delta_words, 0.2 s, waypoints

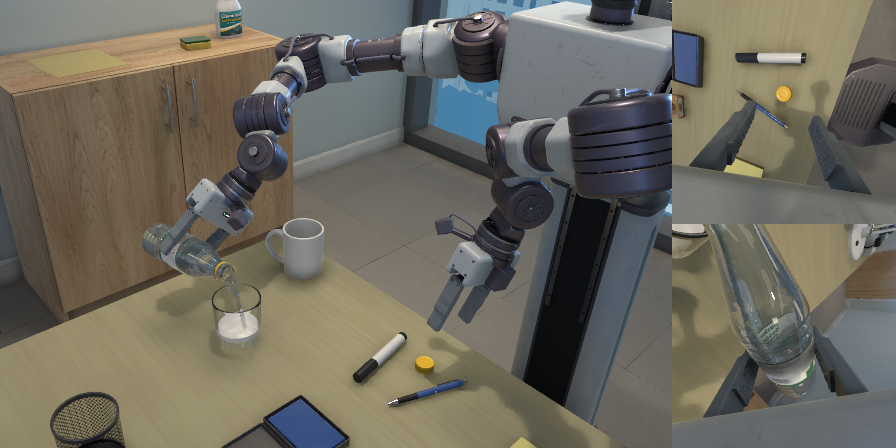R -255 613 925, -63 70 -33, -55 -70 -45, 61. L 197 622 780, -34 94 -5, 73 29 62, 70. Camera 1458, 1 50 86, 100 -3 0

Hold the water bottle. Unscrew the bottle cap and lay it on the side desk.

R right 1 up 1 near 1 tipaway 0 close 6 L right 0
